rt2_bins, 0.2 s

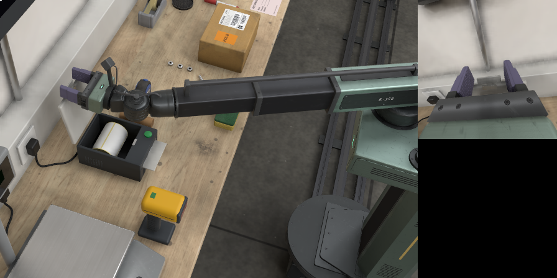R 924 376 1157, 100 1 7, 1 -100 0, 60. Camera 374 1249 2213, 12 -61 -78, -95 -30 10

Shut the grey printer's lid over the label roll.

0 128 128 128 128 128 128 100
